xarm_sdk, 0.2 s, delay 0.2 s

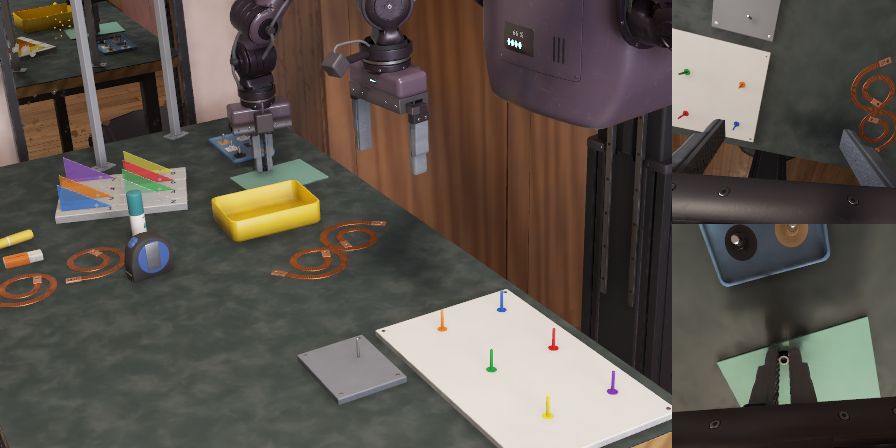R 244 -609 19, 0 0 -100, -95 30 0, 9. L 374 -34 248, 0 0 -100, 0 -100 0, 110. Base. Camera 1212 1092 811, -50 -75 -43, -82 57 -6
right.set_servo_cartesian([243.9, -608.8, 19.4, 180.0, 0.0, -107.6])
right.set_gripper_position(68)
left.set_servo_cartesian([373.8, -34.3, 248.0, -179.9, 0.1, 0.0])
left.set_gripper_position(850)
base.move(0.0, 0.0, 0.0)

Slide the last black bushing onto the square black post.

right.set_servo_cartesian([244.0, -608.7, 42.6, 180.0, 0.0, -107.6])
right.set_gripper_position(0)
left.set_servo_cartesian([373.9, -34.5, 247.9, -179.9, 0.1, 0.0])
